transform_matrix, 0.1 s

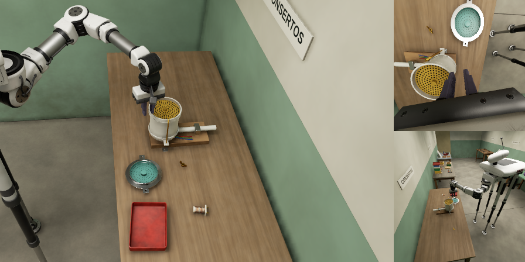R 665 -181 230, 0 0 -100, -100 9 0, 20. Base. Camera 182 -1041 1200, 45 52 -73, 83 -54 13
matrix: -0.092 -0.996 0.003 0.665 -0.996 0.092 0.005 -0.181 -0.005 -0.002 -1.000 0.230; gripper: 0.020
base: 0.000 0.000 0.000

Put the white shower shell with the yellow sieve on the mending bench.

matrix: -0.297 -0.955 0.004 0.684 -0.955 0.297 0.004 -0.150 -0.005 -0.002 -1.000 0.241
